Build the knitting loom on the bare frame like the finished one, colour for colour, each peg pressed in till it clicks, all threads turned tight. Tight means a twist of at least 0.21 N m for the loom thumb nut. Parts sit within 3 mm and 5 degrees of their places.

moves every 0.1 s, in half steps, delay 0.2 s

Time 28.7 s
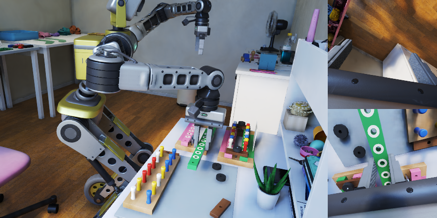C521 R539594428500600500406500533024e474532398 L550544582500600500497500600110e501500634

R523498609
R521496608
R520496600501498498500e577472547
R520498590e569474548
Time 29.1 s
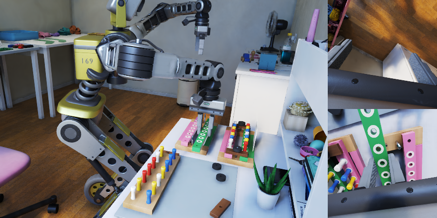C521 R544593451500600500406500533024e492525404 L550544582500600500497500600110e501499634

R515506565
R510512539
R504510515
hold
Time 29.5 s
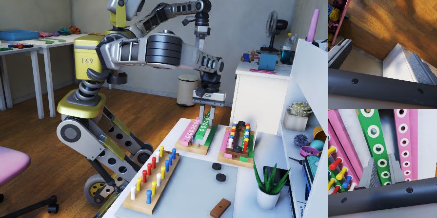C521 R549593470500600500405500532024e507520414 L550544582500600500497500600110e501499634

hold
hold
hold
R500514500
R500528500
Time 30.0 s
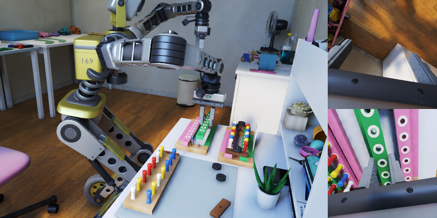C521 R549595472500600500405500532024e509521415 L550544582500600500497500600110e501499634

R500532500
R500528500
R500526500
R500522500
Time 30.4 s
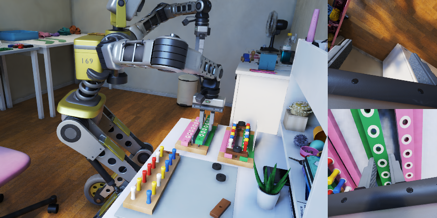C521 R549600472500600500405500532024e510523416 L550544582500600500497500600110e501500634

R500514500
hold
hold
R500502500500500500512
hold
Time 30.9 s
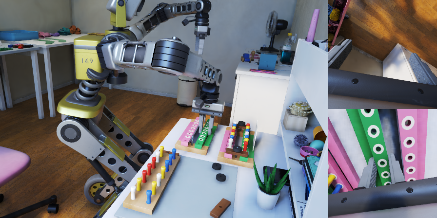C521 R549604472500600500405500533024e511524416 L550543582500600500497500600110e501499634

hold
hold
R500486497500502500500
R500462490500506500500
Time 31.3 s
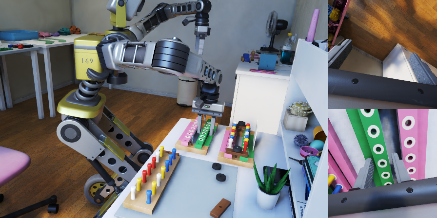C521 R549604472500600500405500533036e511524416 L550544582500600500497500600110e501500634

R500456476500514500500
R499470453500526500500
R499488436500534500540e456496469
R497496432500538500540e453504467
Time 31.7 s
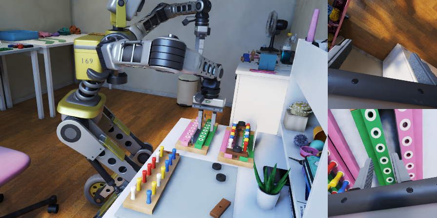C521 R549598470500600500407500538036e508523414 L550544582500600500497500600110e501500634

R497498432500538500540e455510470
R497500432500538500513
R498500433500538500500
R498498430499538502500
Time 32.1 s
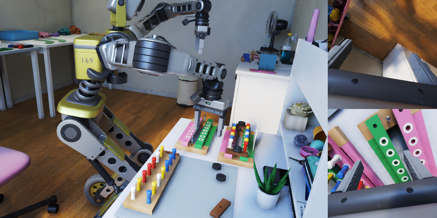C521 R548596455500600500421500561078e497524407 L550543582500600500497500600110e501499634

R498498430499538502500
R498498433500538500500
R498500433500538500500
R497500432498538499500
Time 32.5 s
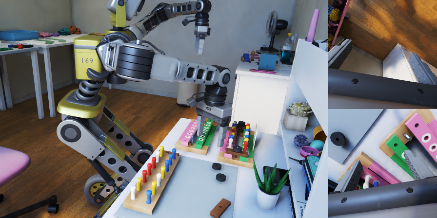C521 R548596440500600500442500581082e488527402 L550544582500600500497500600110e501499634

R497498432498538499500
R498498433500538500500
R498500433500538500500
R497500432499536502500
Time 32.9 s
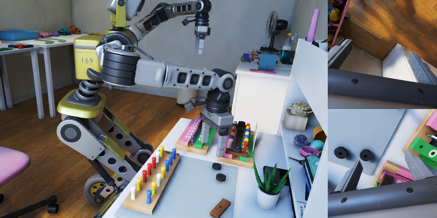C521 R547595425501600500468500595082e480530400 L550544582500600500497500600110e501499634

R497498432499536502500
R498498433500538500500
R497498432500538500500
R497500432498538499500
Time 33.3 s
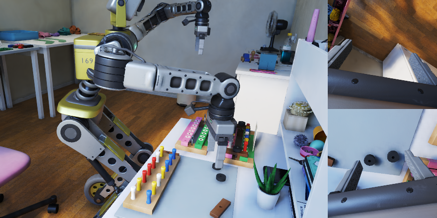C521 R547595411500600500495500600082e476531399 L550544582500600500497500600110e501499634

R498500433498538499500
R498498433500538500500
R498498433500538500500
R498498433500538500500
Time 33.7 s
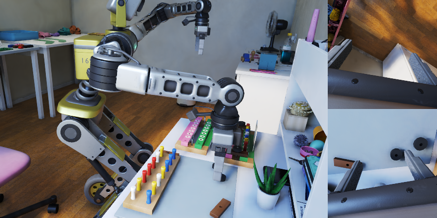C521 R546595396500600500524500597082e474532398 L550544582500600500497500600110e501499634

R497498434498536499500
R498500440497532500500
R499506453499526502500
R499516470500516500500
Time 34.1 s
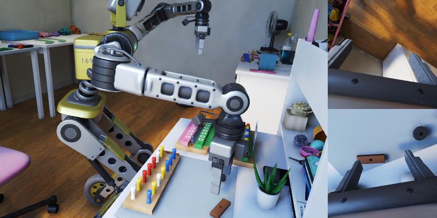C521 R545595381500600500551499586082e475532398 L550544582500600500497500600110e501499634

R499518484498508499500e506494502 Le500502500
R502510494
hold
hold
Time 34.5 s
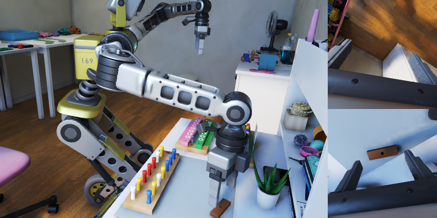C521 R545597374500600500562500578082e478531399 L550544582500600500497500600110e501500634

hold
R497514500
R498528499
R500536500
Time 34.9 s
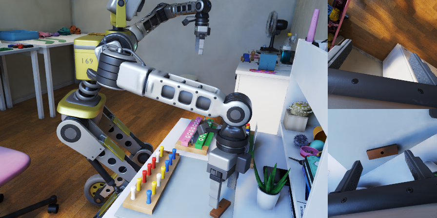C521 R545598374500600499562500578082e478531399 L550544582500600500497500600110e501500634

R502534501
R500528500
R500520500
R500510500
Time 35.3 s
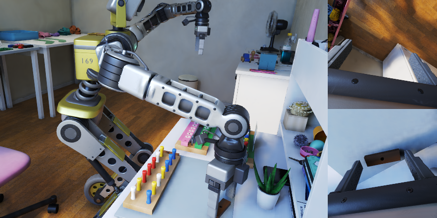C521 R545605374500600500562500578082e480532399 L550544582500600500497500600110e501500634

hold
hold
R500500500500500500460
R500500500500500500460
R500500500500500500460
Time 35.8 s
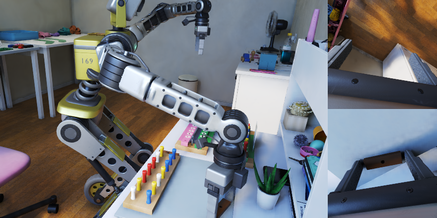C521 R545607373500600500562500578082e480532399 L550544582500600500497500600110e501500634

R500500500500500500490
R502500501500500500490
R502500501500500500490
R500500500
hold
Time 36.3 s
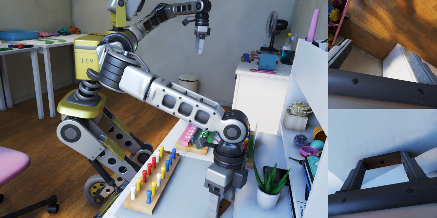C521 R545607374500600500562500578067e480532399 L550544582500600500497500600110e501500634

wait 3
R500474500
R500446503
R499424512502492501500
R497418522502484501500
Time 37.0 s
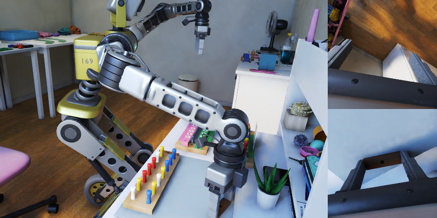C521 R545605373500600499562500578067e480532399 L550544582500600500497500600110e501500634

R493442534500474500500
R492476546500466500500
R493494549502464501500
R493498549502464501500
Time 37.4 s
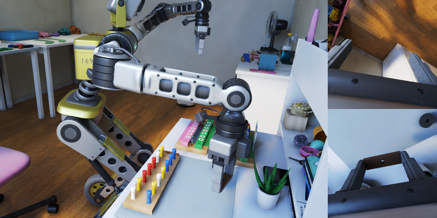C521 R544590378501600500553500585067e475531398 L550544582500600500497500600110e501500634

R493500551500462500500
R493500551500462500500
R491500550500462500500
R491500550500464500500
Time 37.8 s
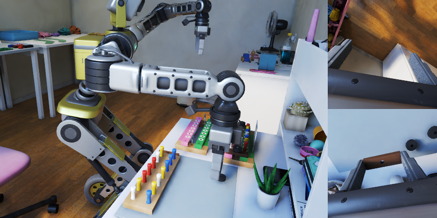C521 R543589389500600500527500596067e471533398 L550544582500600500497500600110e501500634

R491500550502464501500
R493498549502464501500
R493498549500462500500
R493498549500462500500
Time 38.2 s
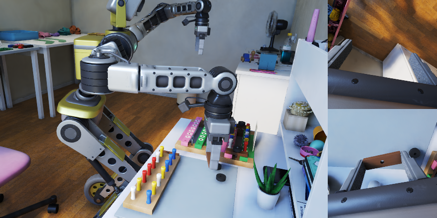C521 R541589400500600500499500600067e469534397 L550544582500600500497500600110e501500634

R493498549502464501500
R493498551502464501500
R493500551500464500500
R493500551500462500500
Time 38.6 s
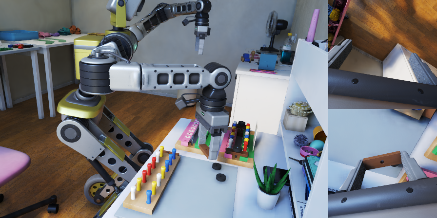C521 R540588411500600500472500596067e469534397 L550544582500600500497500600110e501500634

R493498549500462500500
R493498549500464500500
R493498549502464501500
R491498550502464501500
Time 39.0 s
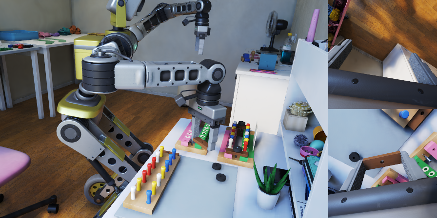C521 R538588422500600499446500584067e470533398 L550544582500600500497500600110e501500634

R491500550500464500500
R493500549500462500500
R494498550500462500500
R494498550501464498500
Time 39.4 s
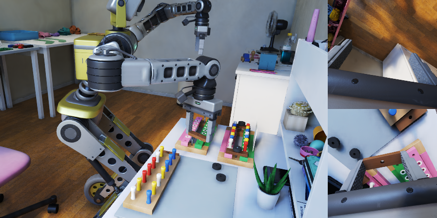C521 R536588433500600500425500566067e473532398 L550544582500600500497500600110e501500634

R492498546503466500500
R493500541502470501500e520484507
R496508529500478500500
R498512516500488500500
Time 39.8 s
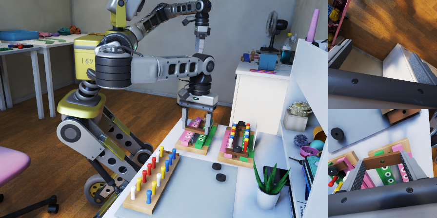C521 R535587443500600500410500543067e478531399 L550544582500600500497500600110e501500634

R497510508
R499504502500498500500
R500500500
R500500500
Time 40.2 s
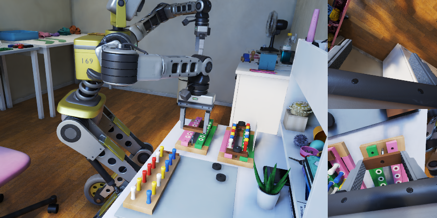C521 R534589448500600500405500533067e481529400 L550544582500600500497500600110e501500634

R500502500
R500510500500502500500
R500520500
R502522501
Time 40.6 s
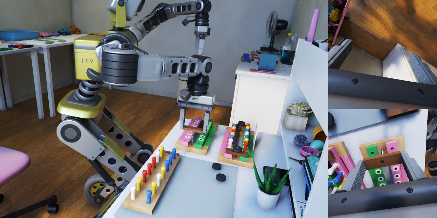C521 R534590448500600500405500532067e480529400 L550544582500600500497500600110e501500634

R502518501
R500516500
R500514497
R500510500
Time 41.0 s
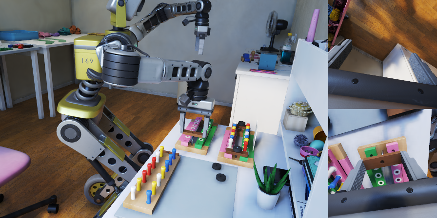C521 R534594448500600500406500533067e481529400 L550544582500600500497500600110e501500634

hold
R500500500
hold
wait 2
R500512500
